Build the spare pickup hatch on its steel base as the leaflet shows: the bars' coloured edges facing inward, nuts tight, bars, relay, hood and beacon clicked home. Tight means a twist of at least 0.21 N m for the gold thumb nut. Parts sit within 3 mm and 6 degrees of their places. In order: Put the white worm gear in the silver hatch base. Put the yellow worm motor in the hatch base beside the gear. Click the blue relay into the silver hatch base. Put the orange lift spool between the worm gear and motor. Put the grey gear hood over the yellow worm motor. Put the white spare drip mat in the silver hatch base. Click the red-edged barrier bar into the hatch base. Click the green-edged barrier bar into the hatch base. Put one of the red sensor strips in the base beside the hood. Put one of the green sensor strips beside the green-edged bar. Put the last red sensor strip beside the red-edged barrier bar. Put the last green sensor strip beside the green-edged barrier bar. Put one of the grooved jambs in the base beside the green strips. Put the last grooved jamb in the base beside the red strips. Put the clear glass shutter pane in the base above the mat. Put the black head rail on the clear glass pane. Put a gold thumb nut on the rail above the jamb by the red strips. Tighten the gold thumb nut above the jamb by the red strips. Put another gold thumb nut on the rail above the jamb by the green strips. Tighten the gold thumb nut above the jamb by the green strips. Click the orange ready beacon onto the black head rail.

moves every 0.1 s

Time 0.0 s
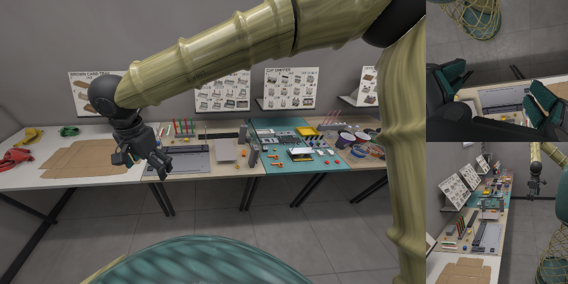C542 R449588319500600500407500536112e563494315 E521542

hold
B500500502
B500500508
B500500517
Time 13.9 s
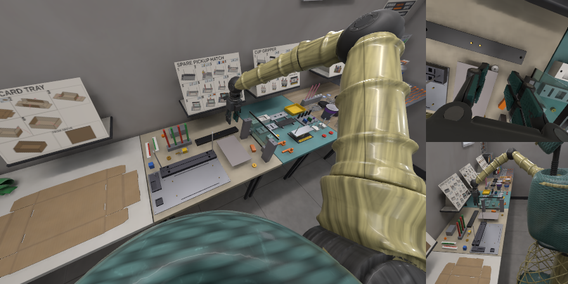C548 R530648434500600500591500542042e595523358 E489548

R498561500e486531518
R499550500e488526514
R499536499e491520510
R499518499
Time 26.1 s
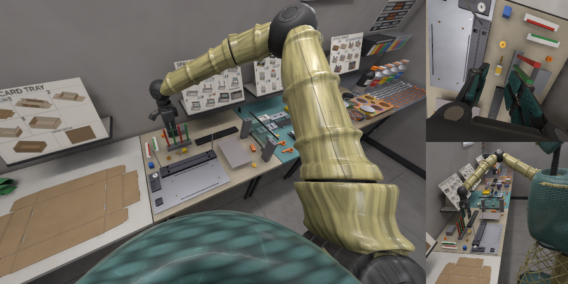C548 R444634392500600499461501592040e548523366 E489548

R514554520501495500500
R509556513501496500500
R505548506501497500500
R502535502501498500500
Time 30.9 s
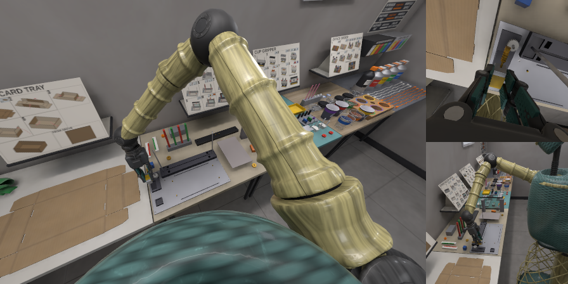C548 R416661338511596476591500541023e498525355 E489548

R500539500e497535513
R501521501e498519506
Re499505501
hold
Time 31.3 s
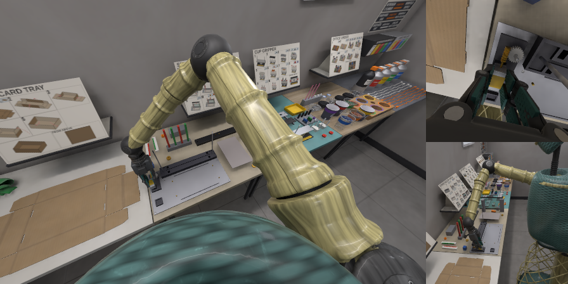C548 R416672338511597476591500542023e497534358 E489548

R500499499
hold
R500502500
R500504500
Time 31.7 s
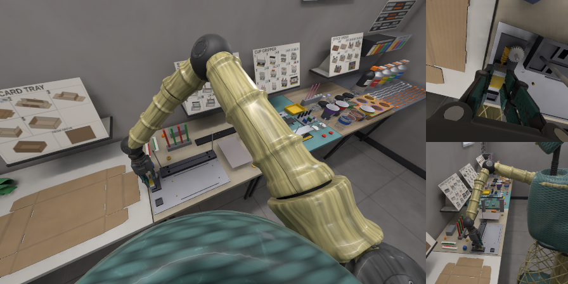C548 R416673338511597476591500542023e497534358 E489548

R499505499
R499505500
R500505500
R501504500
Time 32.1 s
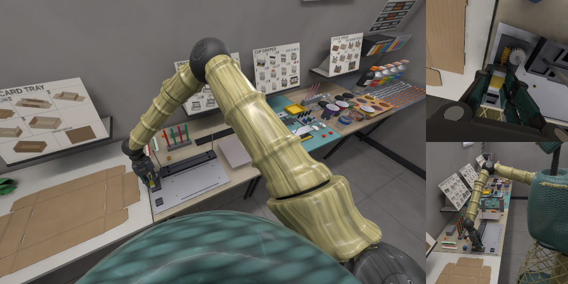C548 R416675338511597476591500542023e496536358 E489548

R500504500
R500506499
R500505499
R500504499
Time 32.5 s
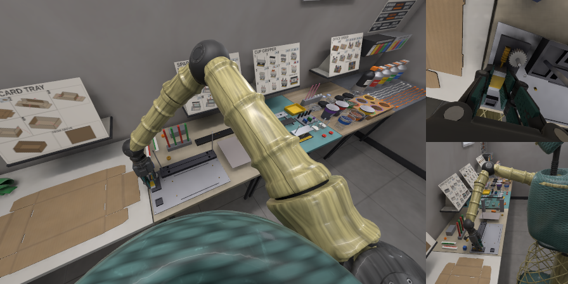C548 R416677338511597477591500542023e495537358 E489548

R500505499
R500499500
hold
hold
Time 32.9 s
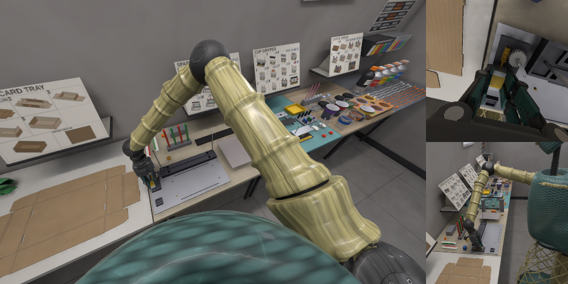C548 R416677338511597477591500542023e496537358 E489548

hold
hold
hold
R500500499500500500510
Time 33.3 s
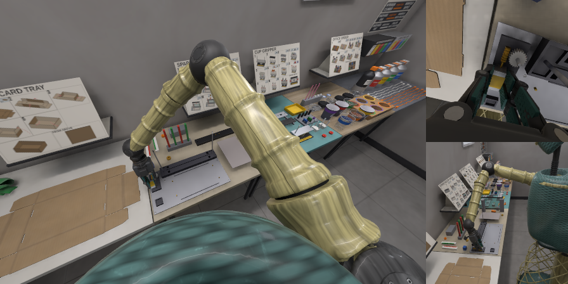C548 R416677338511597476591500542023e496537358 E489548

R500500499500500500508
hold
hold
R500494500500499500500
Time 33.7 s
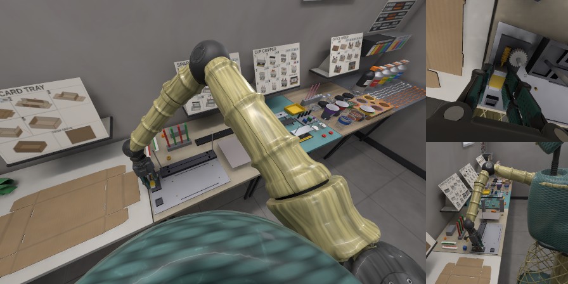C548 R416676338511597476591500542032e495537358 E489548

R500479500501497501500
R500462501501492503500
R499446502501485504500
R498437505501478506510e525466497
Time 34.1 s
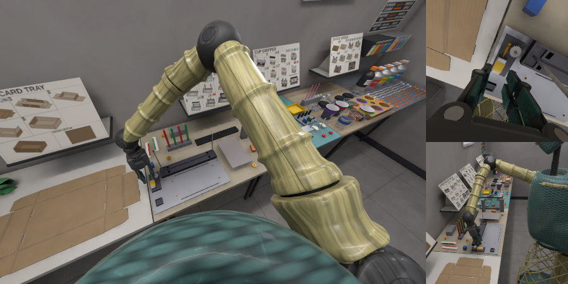C548 R415657339509598480582504557032e501528358 E489548

R496435510501474507500
R493438518502471507500
R489445529503469506500
R484463540503468506500
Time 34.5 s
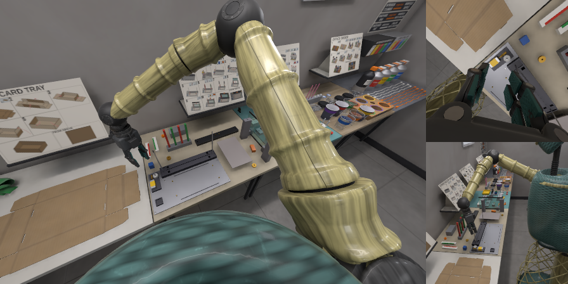C548 R411632349506599488549508587042e513518358 E489548

R480494548503467506500e501523511
R480525547503467505500e492536513
R485548535504468505500e488543513
R491561521504470504500
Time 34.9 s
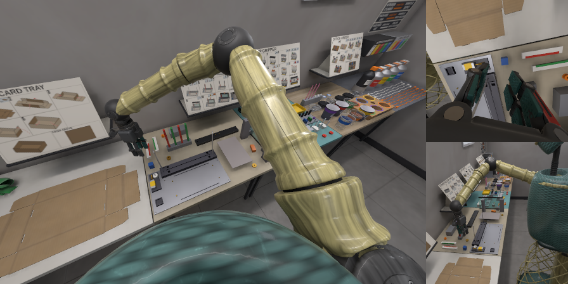C548 R405644366503600494501506600042e511531363 E489548

R495565511504473504500
R497562507504477503500
R499551503504483502500
R500536500503489502500
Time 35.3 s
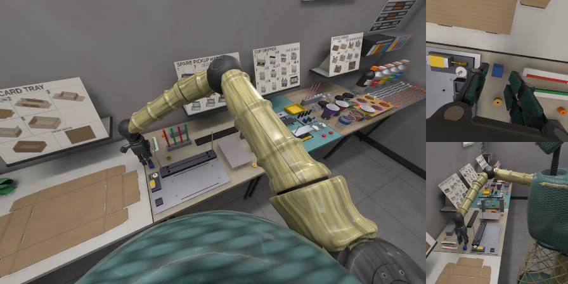C548 R404668369501600499471501596042e507549366 E489548

R499517499
hold
hold
R501511500500497500500
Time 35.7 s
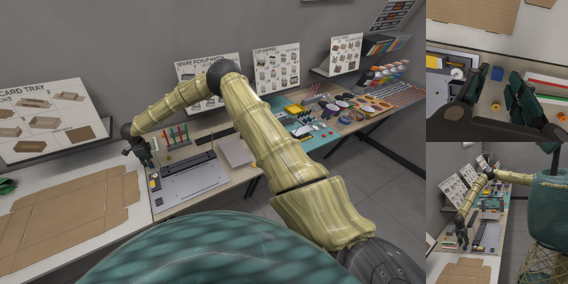C548 R404670369500600500468500595042e506551367 E489548

R502522501500495500500
R501524501
R500519500500499500500
R500511499
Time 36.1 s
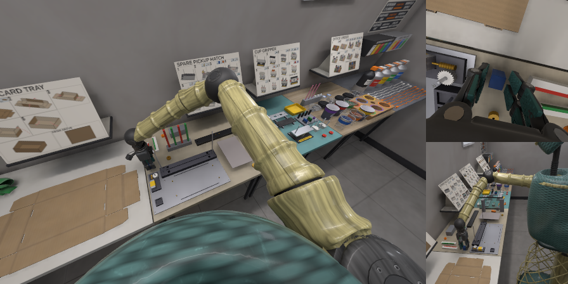C548 R404680369500600500464500593042e505558367 E489548

Re497499499
hold
R500499500500500500472
hold
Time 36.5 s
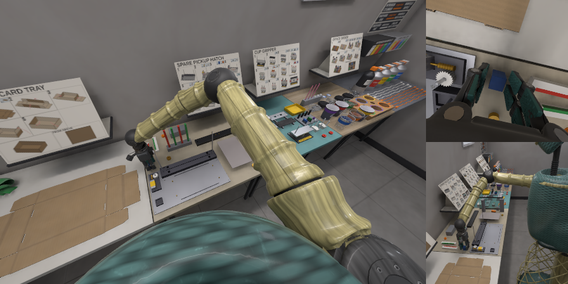C548 R404681369500600500464500593037e504558367 E489548

hold
hold
R500499500
R500492500
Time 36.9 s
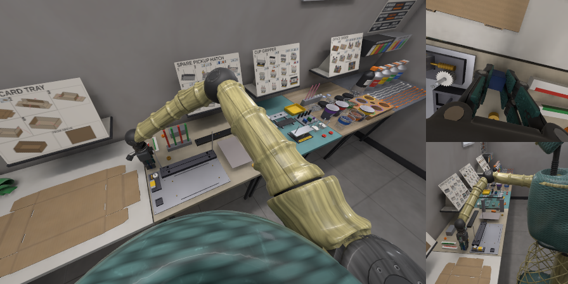C548 R404681369500600500464500593025e504558367 E489548

R500485500
R500483500
R500485499
R500491499
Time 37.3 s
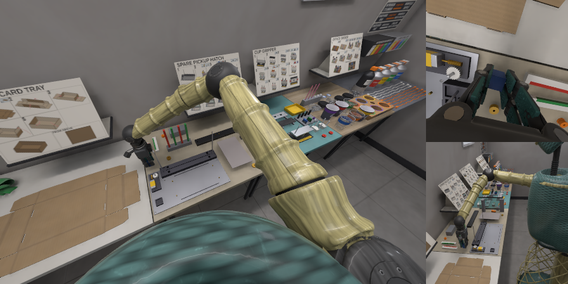C548 R404674369500600500464500593025e506554367 E489548

R500497500
hold
hold
R498486490
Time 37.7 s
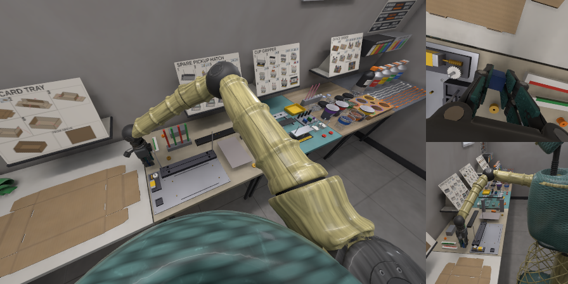C548 R404673369500600500464500593025e506553367 E489548

R495473476
R493473458501499500500
R493482442500498500500
R500489436499498500500e486478488
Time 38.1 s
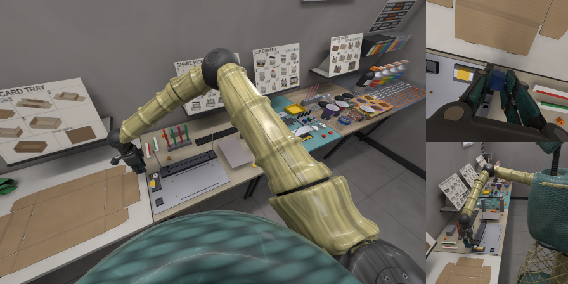C548 R401663349499600501462499593025e503543364 E489548

R510495436499498500500
R527500442
R541504448499498500500
R550510458
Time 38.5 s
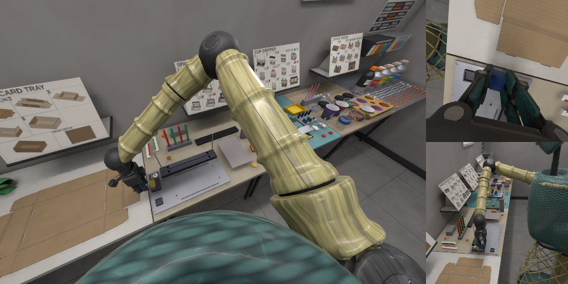C548 R412663326499600501460499592025e502533360 E489548

R552516467499499500500
R539522478499499500500
R523525487
R510517495
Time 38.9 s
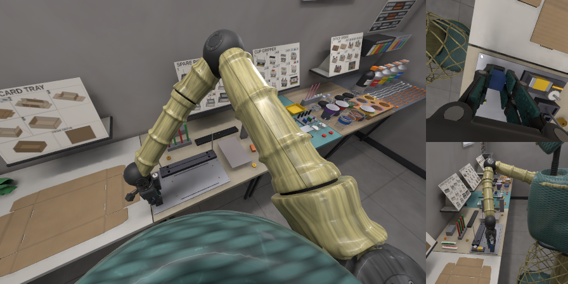C548 R429672315498600500459499591025e505532361 E489548

hold
R501500500
hold
hold
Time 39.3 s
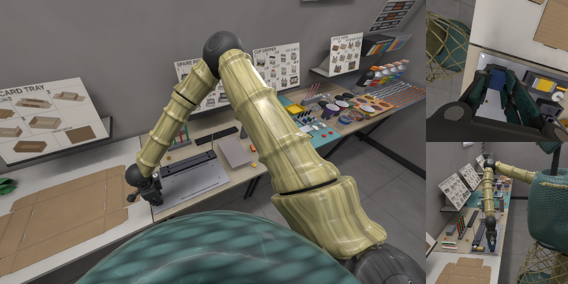C548 R429673315498600500459499591025e504533361 E489548

R499502500500500499500
R499504500
R500505500
R500505500
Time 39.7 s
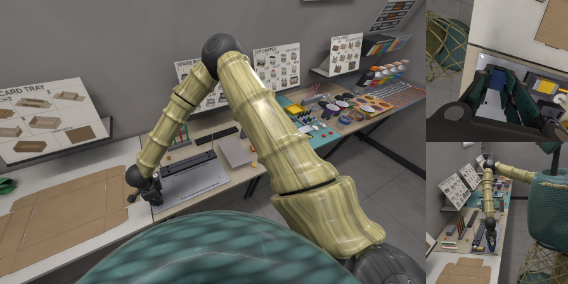C548 R429674315499600500459500591025e504534361 E489548

R500505500
R500505499
R501506500
R501507500
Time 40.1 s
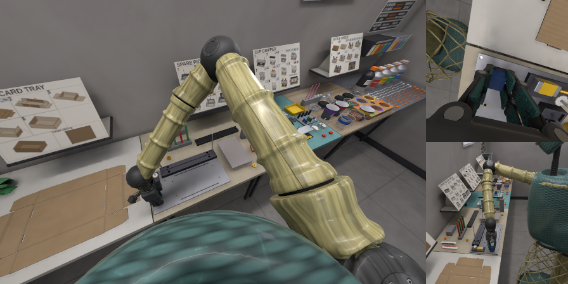C548 R429676316499600500458499591025e503536361 E489548

R500500500
hold
hold
R501499500
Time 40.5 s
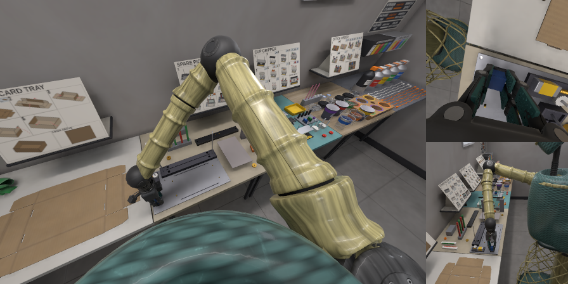C548 R429676315499600500459500591025e503536361 E489548

hold
hold
hold
R501503500500500499500
R501506500
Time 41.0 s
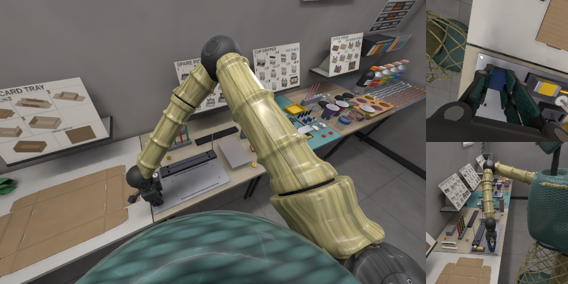C548 R429676316499600500459500591025e503536361 E489548

R501507500
R501508500
hold
R501507500
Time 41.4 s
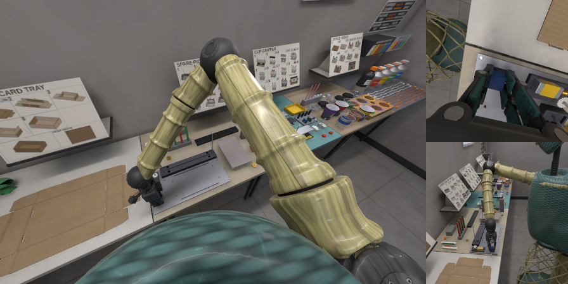C548 R429678316499600500458500591025e502537361 E489548

R501507500
R501508500
hold
hold
R501503500
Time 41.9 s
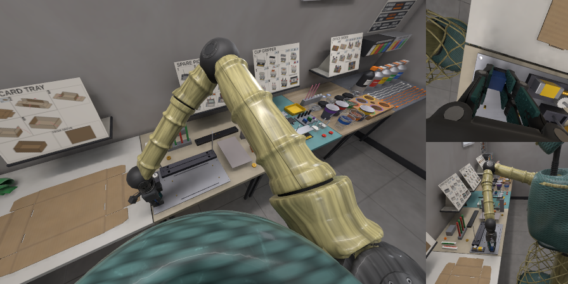C548 R429678316499600500458500591025e502537361 E489548

R501500500500499499510
R501499500500499499509
hold
hold
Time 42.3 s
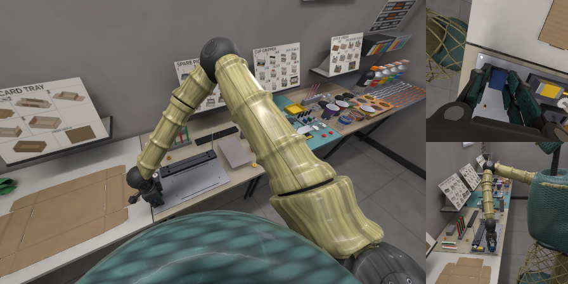C548 R429677315500600500458500591034e502536361 E489548

R499497500
R499486500
R499473503
R494462512
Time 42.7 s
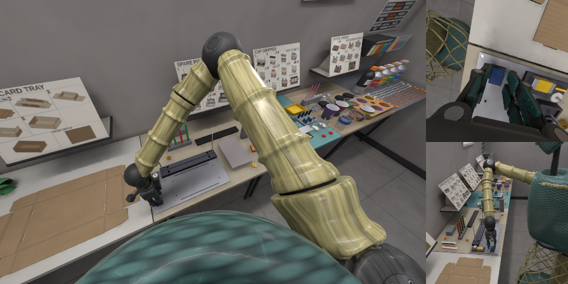C548 R429671316500600500458500591034e505532361 E489548

R486456522
R478461535
R472471545
R470480551
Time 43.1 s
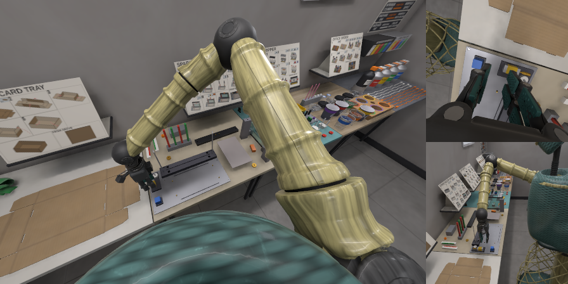C548 R422656328500600500458500591034e512527362 E489548

R471486554500500500506
R473490556
R476493558
R479496559
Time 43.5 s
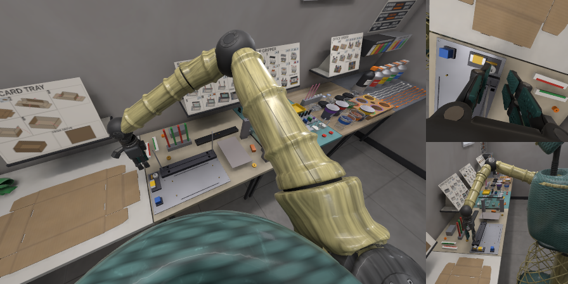C548 R409649355501600499458501591036e513534364 E489548

R482499560
R486501561e494517503
R490502562
R494504561
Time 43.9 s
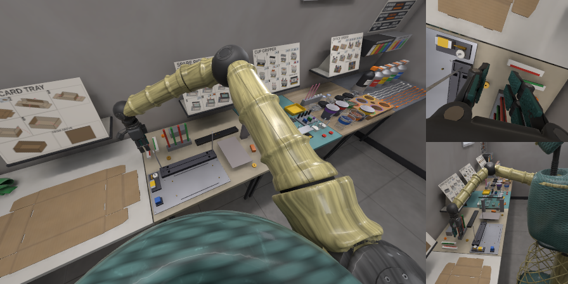C548 R402649382501600499458501591040e511543366 E489548

R499507562
R502509562
R504512561
R507518559502501500500
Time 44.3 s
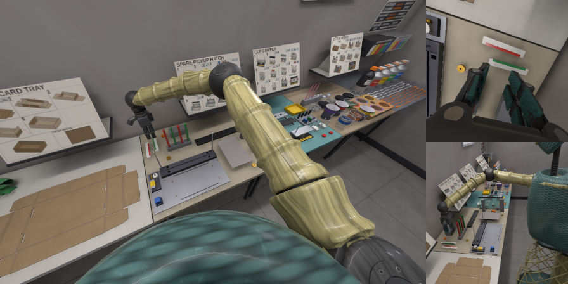C548 R403653409501600498458502591040e508556368 E489548

R508524557
R508533550
R507540541
R504539526
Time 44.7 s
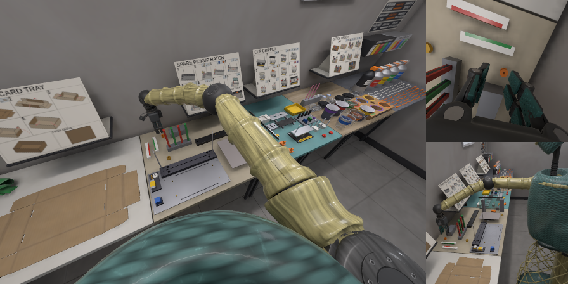C548 R407666431501600499458502591040e501574366 E489548

R501532512
R500518503
hold
R500500500
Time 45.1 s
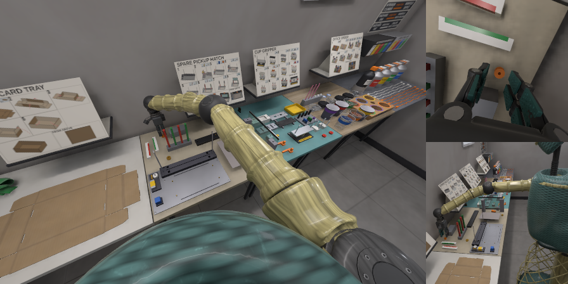C548 R407675434501600500458501591040e498581365 E489548

hold
R499502500
R498508501
R497514501500500501500
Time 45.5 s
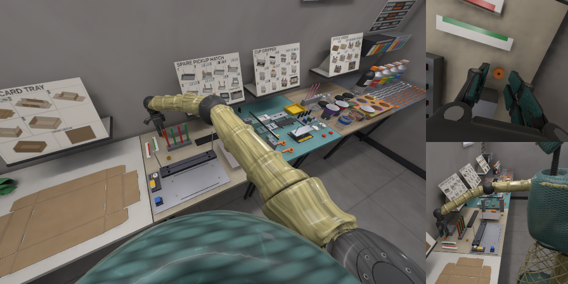C548 R407676435501600500458500591040e497582365 E489548

R497517501
R498515501
R499509499
R500503499
